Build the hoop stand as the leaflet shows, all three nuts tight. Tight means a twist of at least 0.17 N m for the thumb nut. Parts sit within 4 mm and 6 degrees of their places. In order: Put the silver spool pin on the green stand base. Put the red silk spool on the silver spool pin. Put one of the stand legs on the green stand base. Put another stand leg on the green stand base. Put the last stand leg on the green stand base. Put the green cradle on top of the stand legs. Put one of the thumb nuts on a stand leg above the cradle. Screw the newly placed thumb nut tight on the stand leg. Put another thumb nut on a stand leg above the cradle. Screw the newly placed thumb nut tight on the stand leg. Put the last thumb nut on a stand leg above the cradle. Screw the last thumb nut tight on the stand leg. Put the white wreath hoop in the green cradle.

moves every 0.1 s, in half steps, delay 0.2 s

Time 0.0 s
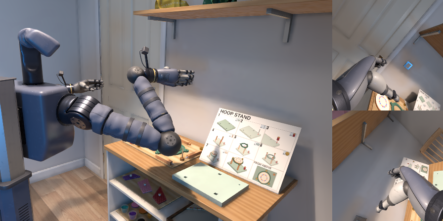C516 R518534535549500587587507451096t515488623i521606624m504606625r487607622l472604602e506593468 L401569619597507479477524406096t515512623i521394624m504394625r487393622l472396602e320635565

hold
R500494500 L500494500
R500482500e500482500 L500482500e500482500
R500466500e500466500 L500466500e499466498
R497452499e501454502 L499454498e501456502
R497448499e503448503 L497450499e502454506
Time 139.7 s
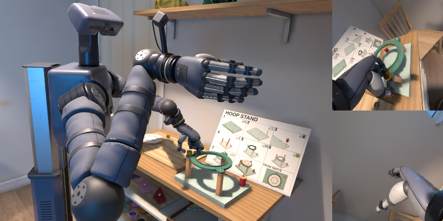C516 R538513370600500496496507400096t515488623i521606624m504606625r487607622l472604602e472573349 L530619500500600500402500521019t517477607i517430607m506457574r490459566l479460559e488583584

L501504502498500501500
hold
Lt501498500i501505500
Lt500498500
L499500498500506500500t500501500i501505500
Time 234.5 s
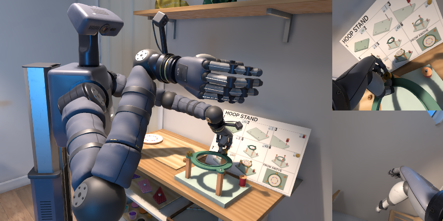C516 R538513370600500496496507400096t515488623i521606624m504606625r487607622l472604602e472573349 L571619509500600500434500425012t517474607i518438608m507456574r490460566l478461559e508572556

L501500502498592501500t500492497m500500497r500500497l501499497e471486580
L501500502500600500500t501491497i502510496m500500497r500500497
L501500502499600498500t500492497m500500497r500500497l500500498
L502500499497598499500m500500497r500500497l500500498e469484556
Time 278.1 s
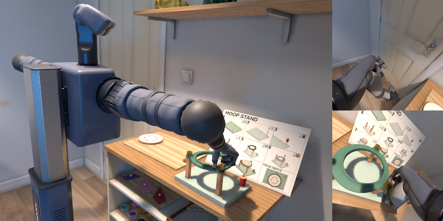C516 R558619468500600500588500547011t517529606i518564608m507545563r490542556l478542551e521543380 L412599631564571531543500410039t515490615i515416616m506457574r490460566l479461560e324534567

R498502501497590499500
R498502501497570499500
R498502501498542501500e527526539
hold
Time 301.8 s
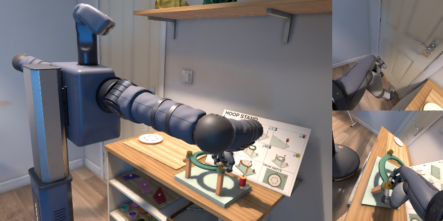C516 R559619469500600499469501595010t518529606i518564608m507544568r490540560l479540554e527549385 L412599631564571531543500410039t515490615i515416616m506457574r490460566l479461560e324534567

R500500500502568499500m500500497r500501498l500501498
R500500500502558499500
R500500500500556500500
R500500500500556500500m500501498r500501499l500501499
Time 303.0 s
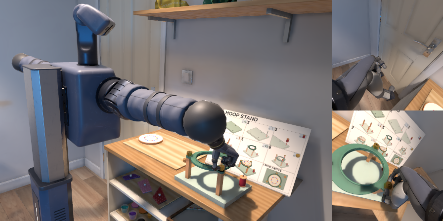C516 R559620468499600499590501543010t517530606i518564608m507545562r490542556l478542551e523544381 L412599631564571531543500410039t515490615i515416616m506457574r490460566l479461560e324534567

R501500502499586498500e550564563
R501500502498560501500
R503500501498532501500
hold
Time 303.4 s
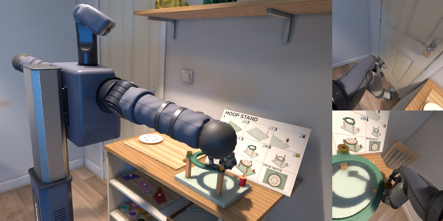C516 R559620469500600500596500473010t517530606i518564608m507545562r489542556l478542551e535560395 L412599631564571531543500410039t515490615i515416616m506457574r490460566l479461560e324534567

R502500499
hold
Rt502505498i501493497
R502500499500496500500t500501499i500498499
R502500499500486500500t500499500i500501500
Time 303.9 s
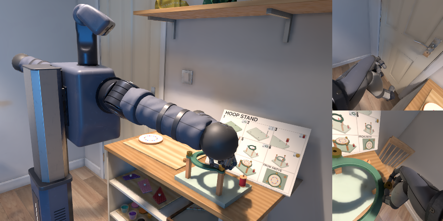C516 R559620469500600500595500469010t517530606i518564608m507545562r489542556l478542551e535561396 L412599631564571531543500410039t515490615i515416616m506457574r490460566l479461560e324534567

R502500499498466501500t500497500i500502500
R502500499498444501500t500496501i500503500
R502500499500420500500t499496500i499505500m500500501r500500501
R499500498503406501500t499495500m500499505r500498503l501498503
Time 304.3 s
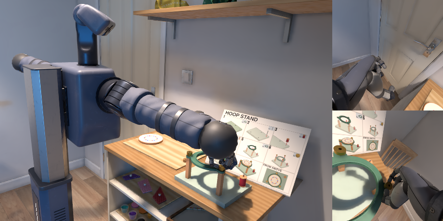C516 R559619469500600499599500487013t517527606i518566608m507545562r490542556l478542551e532556391 L412599631564571531544500410039t515490615i515416616m506457574r490460566l479461560e324534567

R497498499501404502500m500498507r500498506l501498505
R499500498500410500500t500499500m500498508r500499504l501498505
R503500501502422499500m500500506r500500503l500500502
R503498501503436501500t501501500m500501504r500500502l500500502
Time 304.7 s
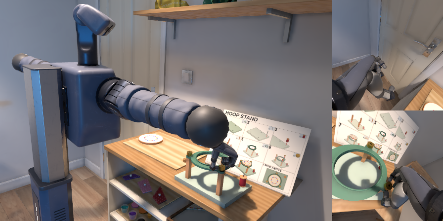C516 R559619469500600499585501553020t516522606i517570608m507543568r490540561l479539555e522543381 L412599631564571531543500410039t515490615i515416616m506457574r490460566l479461560e324534567

R502498499503442501500m500501503
R502500499502444499500r500500502l501499502
R502500499500444500500r500500502l500500502
R501500502500444500500r500500502l500500502
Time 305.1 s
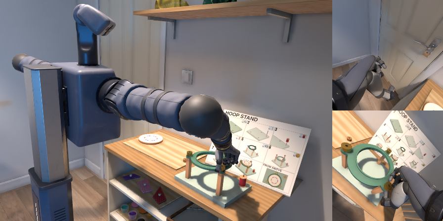C516 R559619469500600499554501584019t517523607i517570608m507543573r490540563l478539557e520540380 L412599631564571531543500410039t515490615i515416616m506457574r490460566l479461560e324534567

R499500503500444500500r500500502
R501500502500438500500
R499500503500422500500
R499500503501410502500
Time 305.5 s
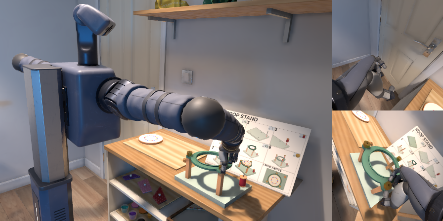C516 R559619469500600499516501599019t517523606i517570608m507544574r490540566l478539559e522542381 L412599631564571531543500410039t515490615i515416616m506457574r490460566l479461560e324534567

R499500503501402502500
R499500503500398500500e547560556
R498500501500396500500
R498500501500400500500
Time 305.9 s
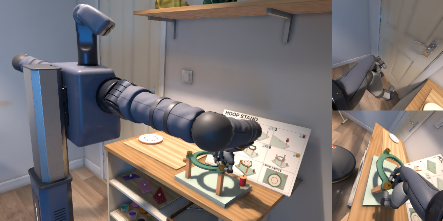C516 R559619469500600500444500583019t517523606i517570608m507544574r490540566l478539560e532556391 L412599631564571531543500410039t515490615i515416616m506457574r490460566l479461560e324534567

R498502501499414498500e538532564
R500500500497436499500
R500500500497466499500
hold
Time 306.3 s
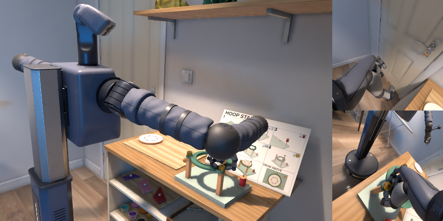C516 R559619470500600501406499534019t517523606i517570608m507544574r490540566l478539560e539563402 L412599631564571531544500410039t515490615i515416616m506457574r490460566l479461560e324534567

R499500498
R499500498
hold
hold
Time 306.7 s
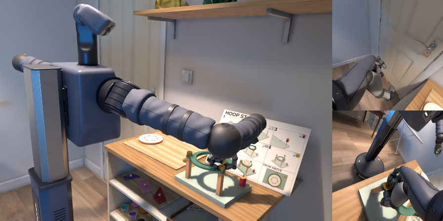C516 R559619470500600500402500520019t517523606i517570608m507544574r490540566l478539560e541564405 L412599631564571531543500410039t515490615i515416616m506457574r490460566l479461560e324534567

Rt500505500i500494500
R500502500500504500500
Ri500494500
Ri501494500
Rt500502500i500499499
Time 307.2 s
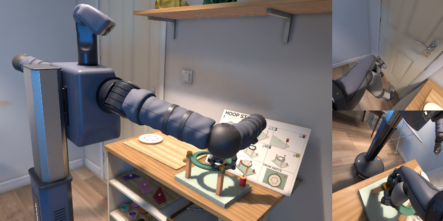C516 R559619470500600500402500521013t517527607i517565608m507544574r490540566l478539560e540564405 L412599631564571531543500410039t515490615i515416616m506457574r490460566l479461560e324534567

R500500500500506500500t500499499i501497498
R502500499500524500500t500503498i501494497m500500497r500500497l501500498
R502500499500548500500t501507497i502491496
R501500497500576500500m500500497r500500497l501501497
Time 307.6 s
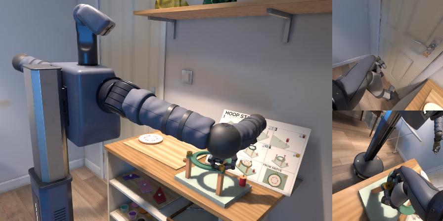C516 R559620470500600500403500526012t517527606i518564608m507544574r490540566l478539560e540564404 L412599631564571531543500410039t515490615i515416616m506457574r490460566l479461560e324534567

R503500497500596500500t501508497i501490496m500500497r500500497
R503500497500604500500t501508497m500500497l501500498
R501500497502606499500m500500497r500500497l500500498
R501500497502598499500m500500497l500500498
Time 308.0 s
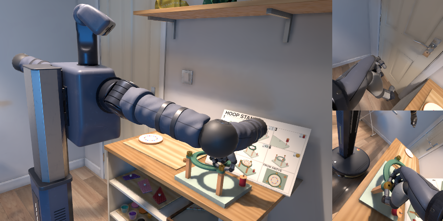C516 R559620469500600499442501582009t517529606i518563608m507544569r490540562l479540556e532555390 L412599631564571531543500410039t515490615i515416616m506457574r490460566l479461560e324534567

R501500497500590500500i502489495m500500497r500501497l500500498
R500500500500580500500
R500500500502566499500m500500497r500501497l500501498
R499502498502558499500
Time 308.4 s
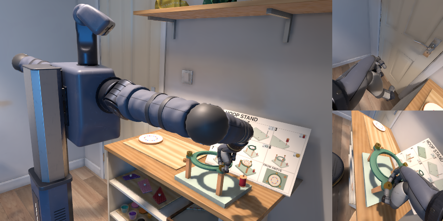C516 R559620469500600499507501600009t517529606i518563608m507544566r490541559l479540554e523543382 L412599631564571531544500410039t515490615i515416616m506457574r490460566l479461560e324534567

R499502498500554500500e487490490
R498500501500554500500m500501499r500501499l500501499
R500500500500556500500
R500502500500556500500
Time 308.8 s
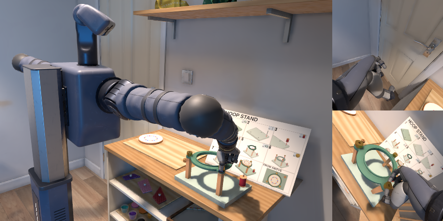C516 R559620469500600499543501590009t517529606i518563608m507544564r490541557l478541552e521540380 L412599631564571531543500410039t515490615i515416616m506457574r490460566l479461560e324534567

R500502500502558499500
R500502500500570500500
R502500499500584500500
R503500501500594500500
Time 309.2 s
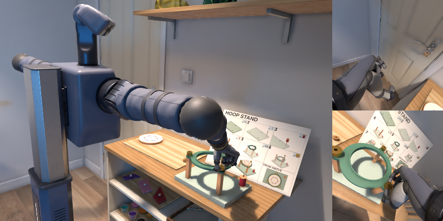C516 R559620468499600499582501558010t517529606i518563608m507545563r490542556l478541551e522543381 L412599631564571531543500410039t515490615i515416616m506457574r490460566l479461560e324534567

R501502502500602500500
R500500500499596498500
R498500501497574499500e544554559
R500500500498546501500
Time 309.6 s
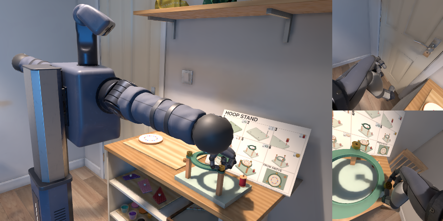C516 R559620468500600501600500498010t517529606i518563608m507545563r490542556l478541551e529553387 L412599631564571531544500410039t515490615i515416616m506457574r490460566l479461560e324534567

R500500500498522501500
hold
hold
hold
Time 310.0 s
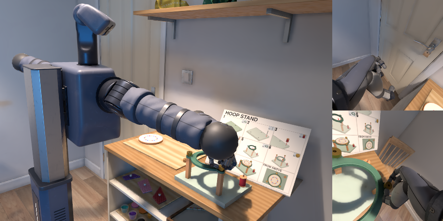C516 R559620469500600500595500469010t517529606i518563608m507545563r490542556l478541551e535560396 L412599631564571531544500410039t515490615i515416616m506457574r490460566l479461560e324534567

R502500499500496500500t501504498i501494498
R502500499500488500500t499500500i500499500
R500500500500468500500t500498500i500501500
R500502500500444500500t500497501i500503500
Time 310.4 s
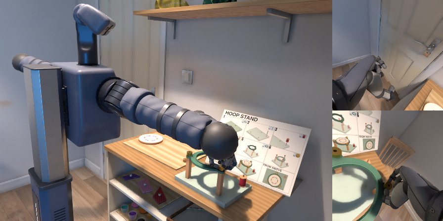C516 R559620469500600500596500473010t517529607i517564609m507545563r490542556l478541551e535560395 L412599631564571531543500410039t515490615i515416616m506457574r490460566l479461560e324534567

R502502499500422500500t500496501i500503499
R502498499500406500500t499494501i499506499m500499503r500499502l500499501
R500498500500404500500t499495499m500500506l500499504
R500500500501410502500t500499499m500500506r500499506l500499503
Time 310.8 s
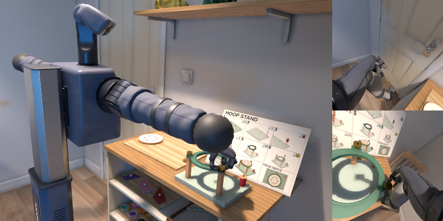C516 R559620469500600500598500518016t517525608i517567608m507545563r490542556l478541551e529552388 L412599631564571531543500410039t515490615i515416616m506457574r490460566l479461560e324534567

R502498499503422501500m500500506r500499504l501499506
R503498501502434499500m500499505l501499504
R503498501502442499500i500499500m500499504r500500502l501499504
R502498499502444499500r500500502
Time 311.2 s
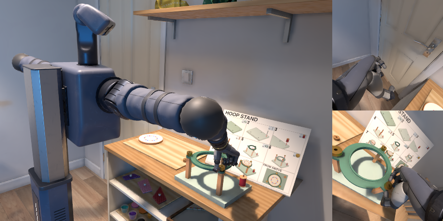C516 R559620469500600499564501577020t516523607i517571608m507544572r490540562l478539558e520540380 L412599631564571531543500410039t515490615i515416616m506457574r490460566l479461560e324534567

R502500499500444500500r500500502
R501500502500444500500r500500502
R499500503500444500500r500500502
R501500502500440500500
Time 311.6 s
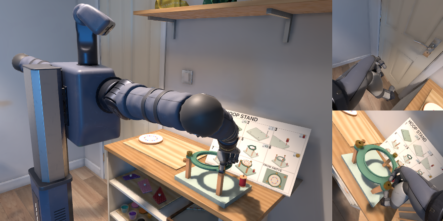C516 R559620469500600499532501595019t517523607i517570608m507543574r490540564l479539559e521540380 L412599631564571531543500410039t515490615i515416616m506457574r490460566l479461560e324534567

R499500503500424500500
R499500503500410500500
R499500503501402502500
R499500503501398502500
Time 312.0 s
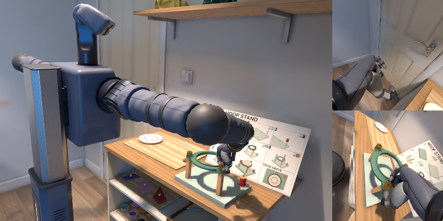C516 R559619469500600499472501596019t517523607i517570608m507543574r490540566l479539559e527549385 L412599631564571531543500410039t515490615i515416616m506457574r490460566l479461560e324534567

R498500501500396500500e549554566
R498500501499398498500
R498500501499414498500
R498502501497434499500
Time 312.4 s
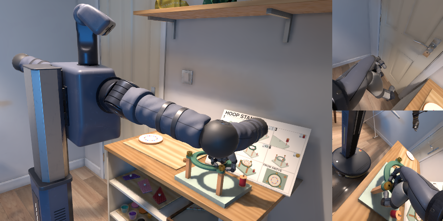C516 R559619470500600501413500549019t517523607i517570608m507543574r490540566l479539559e537561398 L412599631564571531543500410039t515490615i515416616m506457574r490460566l479461560e324534567

R500500500497462499500
hold
hold
hold
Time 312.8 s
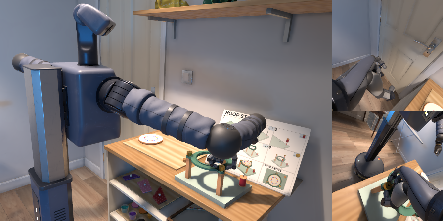C516 R559619470500600500402500519019t517523607i517570608m507543574r490540566l479539559e540564405 L412599631564571531544500410039t515490615i515416616m506457574r490460566l479461560e324534567

hold
R500502500500498500500t501504500i501496500
R499502498500496500500t501505500i501495500
Ri501495500
R500500500i500495500
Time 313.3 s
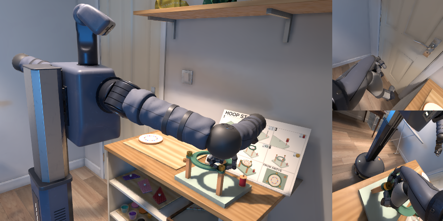C516 R559620470500600500402500518016t517525607i517568608m507543574r490540566l479539559e540564405 L412599631564571531543500410039t515490615i515416616m506457574r490460566l479461560e324534567

R500500500500502500500t500502500i500495500
R500500500500506500500t500499499i500498499
R500500500500522500500t500503498i501496497m500500498r500500498l500500498
R502502499500544500500t500507497i501493496m500500497r500500497
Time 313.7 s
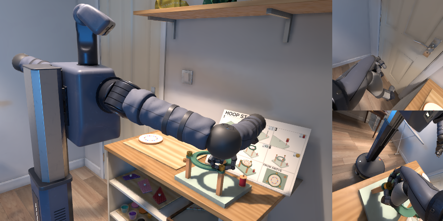C516 R559620469500600500402500518011t517528607i517564608m507543574r490540566l479539559e540564405 L412599631564571531543500410039t515490615i515416616m506457574r490460566l479461560e324534567

R504502498500572500500t500508497m500500497l501500497
R502500499500592500500t501509497i502490497m500500497r500500497
R503500497500600500500m500500497r500500497l501501497
R503500497502602499500i502490496m500500497r500500497
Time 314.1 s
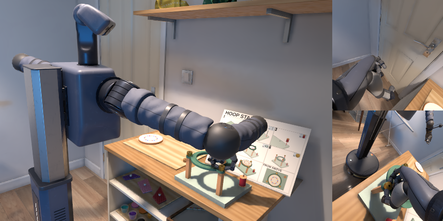C516 R559620470500600500413500549010t517529606i518564607m507543571r490540563l479539557e537561399 L412599631564571531543500410039t515490615i515416616m506457574r490460566l479461560e324534567

R503502497502602499500m500500497r500500497l500500498
R501502497500600500500m500500497r500501497l500500498
R501502497500584500500
R499502498500568500500m500500497l500501498e477470481
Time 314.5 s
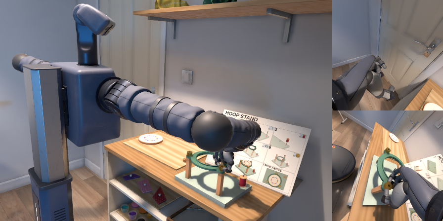C516 R559620469500600500471500596010t518529607i518564608m507543567r491540560l479540554e527549385 L412599631564571531543500410039t515490615i515416616m506457574r490460566l479461560e324534567

R499502498500560500500m500501498r499501498
R499502498502556499500
R499502498500556500500
R497502499500556500500m500501499r500502499l500501499
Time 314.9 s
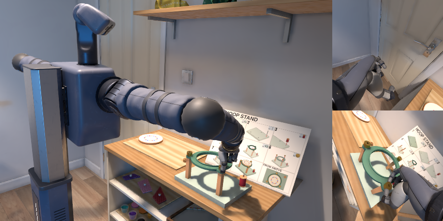C516 R559620469500600499526501597010t518529607i518564608m507544564r490541557l479540552e521541380 L412599631564571531544500410039t515490615i515416616m506457574r490460566l479461560e324534567

R500502500500556500500
R500502500501562502500
R500502500500572500500
R500502500500582500500
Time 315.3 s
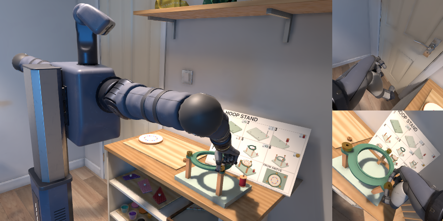C516 R559620469500600500567500574011t517529607i518564608m507545563r490543556l478542551e521541380 L412599631564571531543500410039t515490615i515416616m506457574r490460566l479461560e324534567

R500502500500592500500
R500502500498592501500
R500502500498576501500
R501500502498554501500
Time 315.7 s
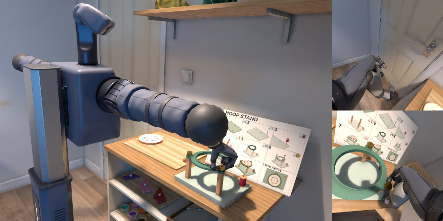C516 R559620468500600501598500520011t517529607i518564608m507545563r490543556l478542551e528551387 L412599631564571531543500410039t515490615i515416616m506457574r490460566l479461560e324534567

R501500502498528501500
hold
hold
R500502500498496501500t502505498i501493497
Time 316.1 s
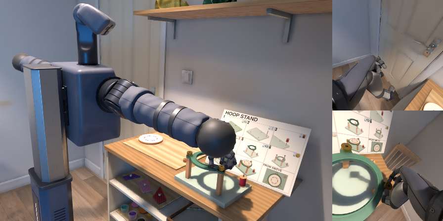C516 R559620468500600501599500487011t516529607i518564608m507545563r490543556l478542551e532557392 L412599631564571531543500410039t515490615i515416616m506457574r490460566l479461560e324534567

R502502499498488501500t500501499i500498499
R503500501500466500500t500499500i500501500
R503500501501442502500t499497500i500503500
R502500499501420502500t499496501i500504500
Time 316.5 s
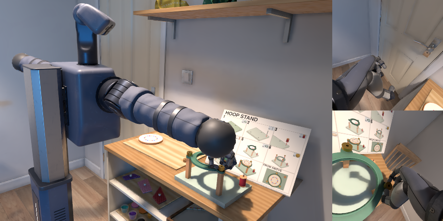C516 R559620468500600500600500491011t517529607i518564608m507545563r490543556l478542551e532556391 L412599631564571531543500410039t515490615i515416616m506457574r490460566l479461560e324534567

R501500497500404500500t499495500i500506500m500500501r500499501l500500501e450440454
R501498497500412500500t499495500i499504500m500499505r500498504l500499504
R502496499502428499500t500498499m500499506l500499503e478460488
R503498501502434499500t501500499m500500506r500499506l501498505
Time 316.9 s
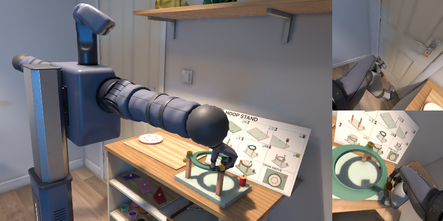C516 R559620469500600499589501546017t516524607i518568608m507545563r490543556l478542551e524545382 L412599631564571531544500410039t515490615i515416616m506457574r490460566l479461560e324534567

R503500501501438502500m500500506r500499505l500500503e503466507
R503498501500446500500m500500505r500500504l500500503
R502500499500450500500t500501500r500500502l500500502
R502500499502450499500r500500502
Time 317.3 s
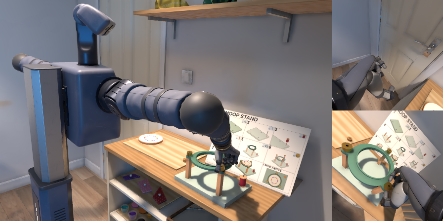C516 R559620469499600499554501584020t517522606i517570608m507544570r490541562l478540556e521537381 L412599631564571531543500410039t515490615i515416616m506457574r490460566l479461560e324534567

R500502500502448499500
R501500502500438500500m500500501l501500501
R499500503500428500500r500500501
R497500503500424500500
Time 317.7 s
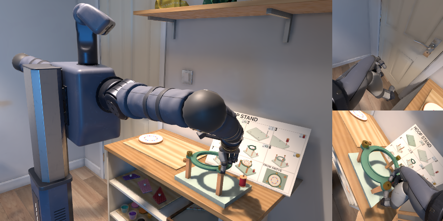C516 R559620469500600500519500598019t517523606i517570608m507544574r490540565l478540558e522539382 L412599631564571531543500410039t515490615i515416616m506457574r490460566l479461560e324534567

R499500503500428500500l500499501
R498500501500438500500
R500500500500464500500
hold
